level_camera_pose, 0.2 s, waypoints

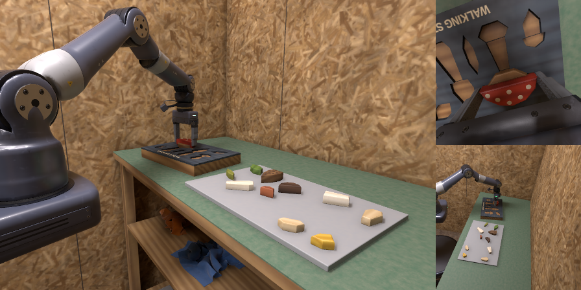R -130 221 1073, 0 100 0, -70 0 72, 101. Camera 286, 0 22 98, 100 0 0
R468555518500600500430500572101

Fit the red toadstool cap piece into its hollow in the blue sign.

R468557518500600500430500572093
